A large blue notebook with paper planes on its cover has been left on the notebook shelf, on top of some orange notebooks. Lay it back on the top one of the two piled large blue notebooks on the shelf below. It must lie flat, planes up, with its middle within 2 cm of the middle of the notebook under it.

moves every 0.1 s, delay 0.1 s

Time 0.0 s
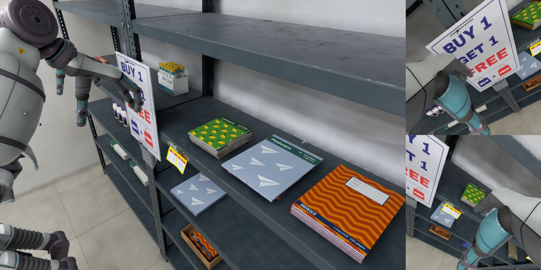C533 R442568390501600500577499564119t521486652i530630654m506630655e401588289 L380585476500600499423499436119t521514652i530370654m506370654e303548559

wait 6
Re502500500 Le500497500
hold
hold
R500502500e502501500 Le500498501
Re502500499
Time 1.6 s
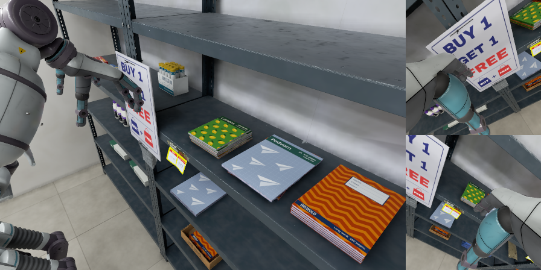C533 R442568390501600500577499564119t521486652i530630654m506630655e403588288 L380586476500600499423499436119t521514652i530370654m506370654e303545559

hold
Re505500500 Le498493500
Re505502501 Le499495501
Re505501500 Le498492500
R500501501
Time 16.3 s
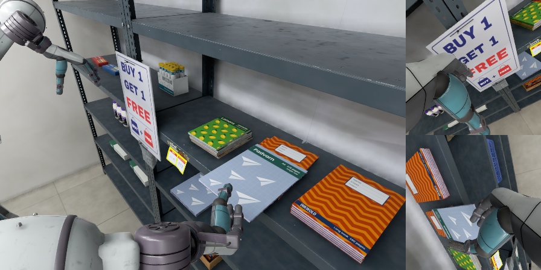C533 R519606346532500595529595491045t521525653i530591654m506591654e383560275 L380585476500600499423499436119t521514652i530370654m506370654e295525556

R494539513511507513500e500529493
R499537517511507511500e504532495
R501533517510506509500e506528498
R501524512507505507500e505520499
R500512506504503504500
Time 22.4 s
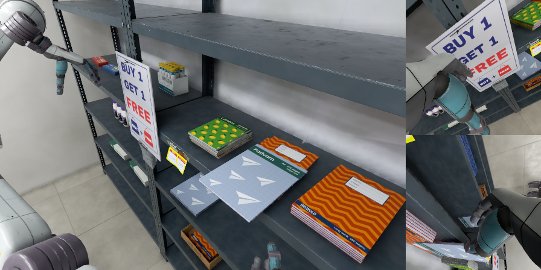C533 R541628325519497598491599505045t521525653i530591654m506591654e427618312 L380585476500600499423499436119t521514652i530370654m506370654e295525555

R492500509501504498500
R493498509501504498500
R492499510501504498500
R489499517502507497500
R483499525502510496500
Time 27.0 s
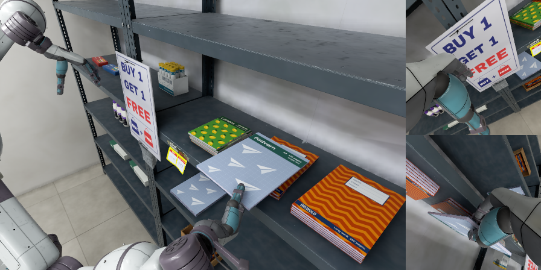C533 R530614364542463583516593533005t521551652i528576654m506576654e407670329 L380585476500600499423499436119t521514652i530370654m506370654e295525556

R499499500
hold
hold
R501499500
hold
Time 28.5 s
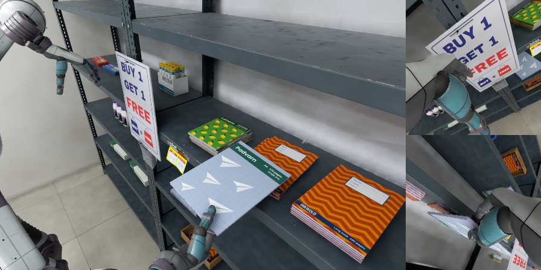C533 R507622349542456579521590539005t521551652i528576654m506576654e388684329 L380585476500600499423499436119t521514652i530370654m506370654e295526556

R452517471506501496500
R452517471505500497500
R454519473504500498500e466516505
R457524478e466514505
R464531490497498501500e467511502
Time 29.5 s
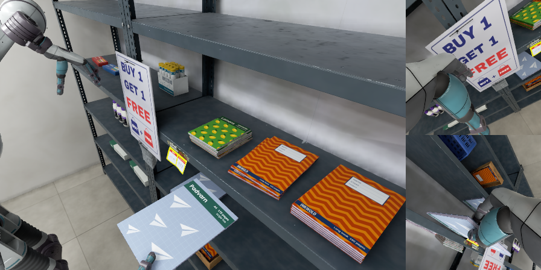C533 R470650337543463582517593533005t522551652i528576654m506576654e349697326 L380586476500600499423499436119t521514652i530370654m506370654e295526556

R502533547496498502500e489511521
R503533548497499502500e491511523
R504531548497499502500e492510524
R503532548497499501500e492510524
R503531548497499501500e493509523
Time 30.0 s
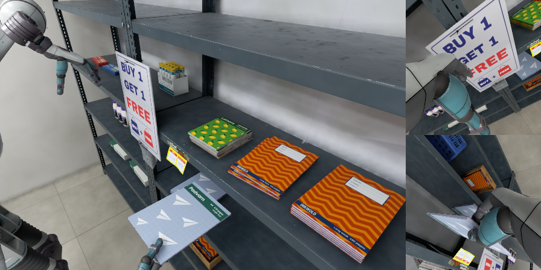C533 R471668359542472587512596525005t522551652i528576654m506576654e343702335 L380586476500600499423499436119t521514652i530370654m506370654e295526556

R503532548497499501500e493509523
R503530548497499502500t503530486m500487494e492504510
R503531548497499502500e491500500
R502532546498499502500e492500500
R502531546498499501500e494499497
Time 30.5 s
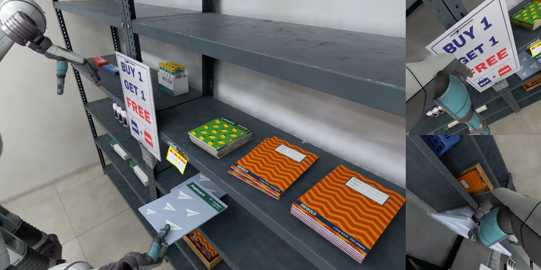C533 R473684384541480589509598518005t521551652i528576654m506576654e339705342 L380586476500600499423499436119t521514652i530370654m506370654e295526556

R501531546e494500499
R501530545501500499500e494499495
R499529545505501498500e493501503
R498528542507501497500e492501502
R496526540508501497500e491502506
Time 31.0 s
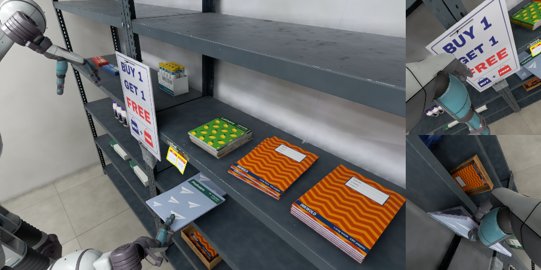C533 R474699407539480590509598518005t521551652i528576654m506576654e336705341 L380586476500600499423499436119t521514652i530370654m506370654e295526556

R496525536509502497500e494500501
R498523532508502497500e497499499
R500521526506502497500e501499497
R502519518504501498500
R503517512
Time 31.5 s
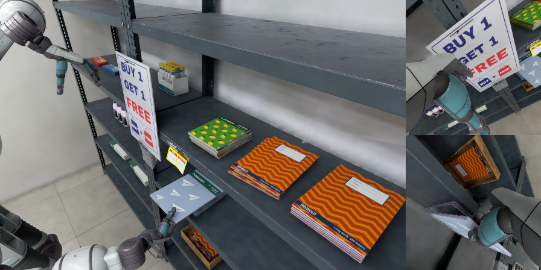C533 R473711425540468586514595529005t521551652i528576654m506576654e334705341 L380585476500600499423499436119t521514652i530370654m506370654e295525555

R505513508
R506512506
R505510504
R504508503500500500500
R502504502
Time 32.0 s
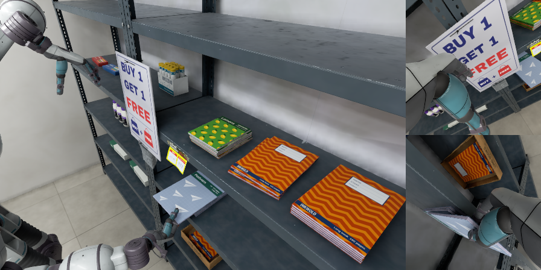C533 R475718430540467586514594530005t521551652i528576654m506576654e337706345 L380585476500600499423499436119t521514652i530370654m506370654e295525555

hold
hold
hold
R500499500499500502500t502522490i501481493m500490495
R500499500497500502500t501508497i501494498m500497498
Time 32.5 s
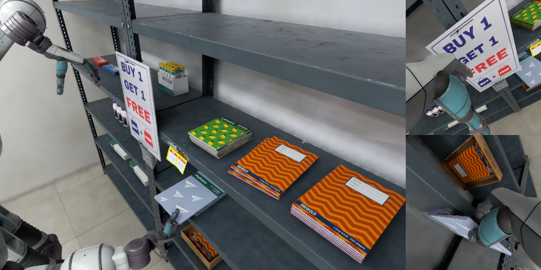C533 R475720430540468586514595529004t521551652i528576654m506576654e337706345 L380585476500600499423499436119t521514652i530370654m506370654e295525556

R500498499497500502500t500499500i499500500m501500500
R500499499497500501500i499501500m500501500
R500498500497500501500t500499500
R500498500497500501500i500501500m500501500
R500499499497500502500t500497500i500502500m500502500
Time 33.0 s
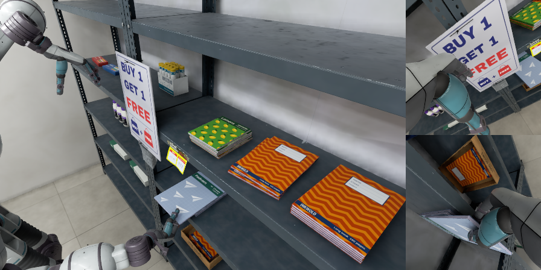C533 R475720430541474587511597523009t521549652i528578655m505578654e339705343 L380585476500600499423499436119t521514652i530370654m506370654e295525556

R500499499497500502500t500490501i501507500m500506500
R499498499497500502500t501485501i501511499m500510499
R498498498496500502500t501483501i502514499m501513499
R495498491494500503500t500485500i501511500m501511500
R492498483491500504500t500487500i501509500m500509500
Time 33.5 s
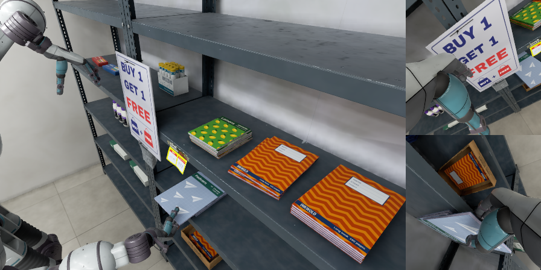C533 R475719429542480589508598518035t521534653i529590654m506590654e340704340 L380585476500600499423499436119t521514652i530370654m506370654e295525555

R487498476488500505500t500490500
R483499475487500506500i500502500m500502500
R479504486490500505500i500499500m500499500
R476510501494499503500i500498500
R472517515497499502500i500498500
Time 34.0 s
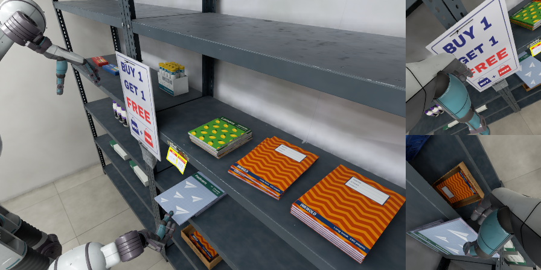C533 R468720420543501590500600499058t521520653i530598654m506598654e337700329 L380585476500600499423499436119t521514652i530370654m506370654e295526556

R471518521
R474517520
R481513515
R489507508
R496503503
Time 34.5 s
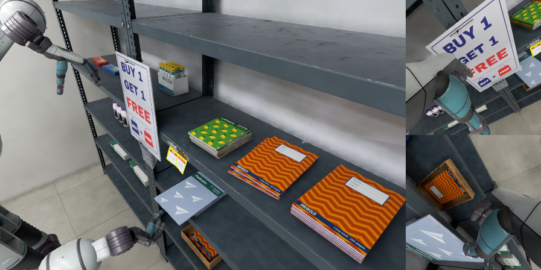C533 R455728428543504590498600497057t521520653i530597654m506597654e327702333 L380585476500600499423499436119t521514652i530370654m506370654e295525555

R500500501500500500500
hold
R500500500
R501501500498500501500
R505501501494500503500
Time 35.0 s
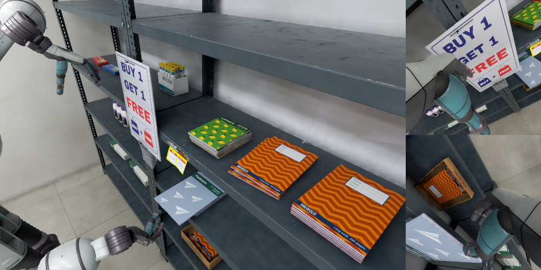C533 R454729429543504590499600497057t521520653i530597654m506597654e326702334 L380585476500600499423499436119t521514652i530370654m506370654e295526556

R511499506490500505500
R517497511486500507500
R520496514483500508500
R521495515482500508500
R521494516482500509500
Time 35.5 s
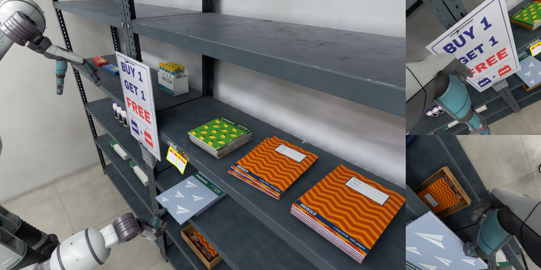C533 R460729432542523588490597479057t521520653i530597654m506597654e339703337 L380585476500600499423499436119t521514652i530370654m506370654e295525555

R521494516482500509500
R521494516484499508500t501500500e557493519
R519496515487499506500
R517497513491500504500
R514499512
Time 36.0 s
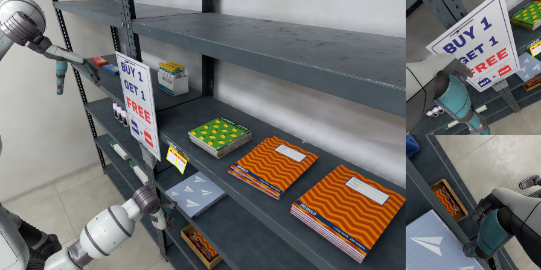C533 R470727439537551578478586454058t521519653i530597654m506597654e365701346 L380585476500600499423499436119t521514652i530370654m506370654e295525555

R510500509t502502501
hold
hold
Rt502503500
hold
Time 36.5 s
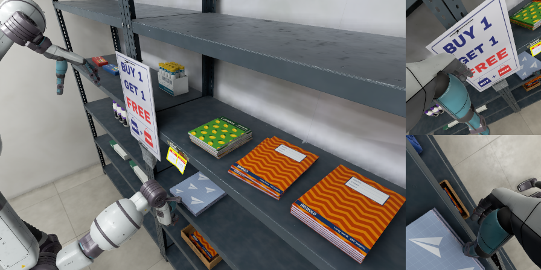C533 R474727442536555576477584451058t521519654i530597654m506597654e371700350 L380585476500600499423499436119t521514652i530370654m506370654e295526556

R500501500
R493500494t502503499
R485499487
R478497480
R475495478t499499500e480499476
R473494476e478498473
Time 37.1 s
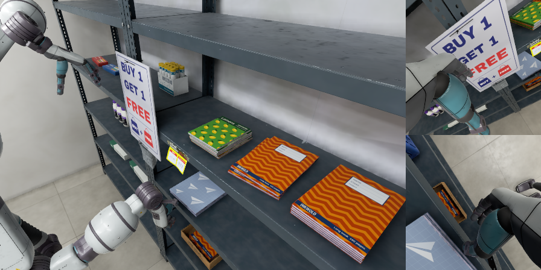C533 R469726438536555575477584450055t523522653i530597654m506597654e366701346 L380586476500600499423499436119t521514652i530370654m506370654e295526556

R473495477e477497476
R483497485t499499500
R494499494
hold
R500502501
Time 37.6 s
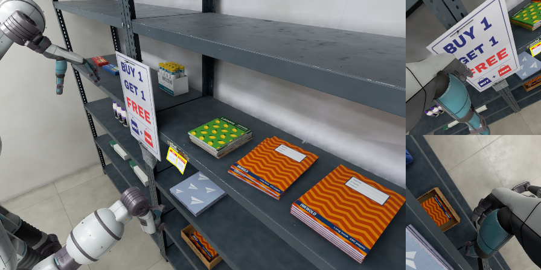C533 R459724429536555575477584450056t522520653i530597654m506597654e357700337 L380585476500600499423499436119t521514652i530370654m506370654e295525555

hold
hold
hold
hold
R500500500
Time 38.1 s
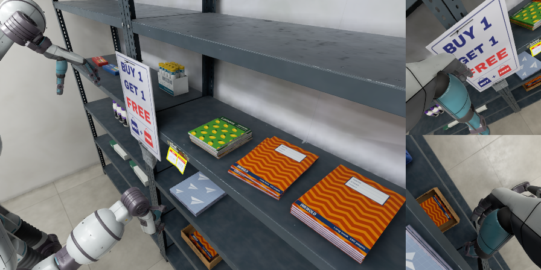C533 R459725429536555575477584450056t522520653i530597654m506597654e357700337 L380585476500600499423499436119t521514652i530370654m506370654e295525555

hold
hold
hold
hold
hold
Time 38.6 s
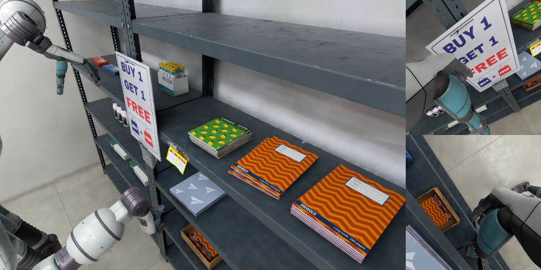C533 R459725429536555575477584450056t522520653i530597654m506597654e357700337 L380585476500600499423499436119t521514652i530370654m506370654e295525555

hold
hold
hold
hold
hold
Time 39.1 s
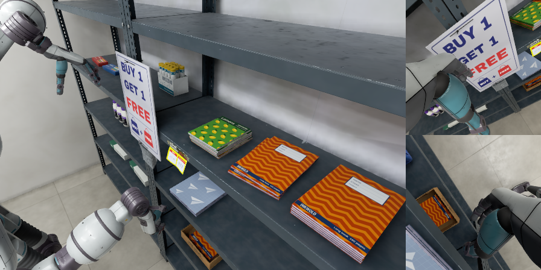C533 R459725429536555575477584450056t522520653i530597654m506597654e357700337 L380585476500600499423499436119t521514652i530370654m506370654e295525555

done
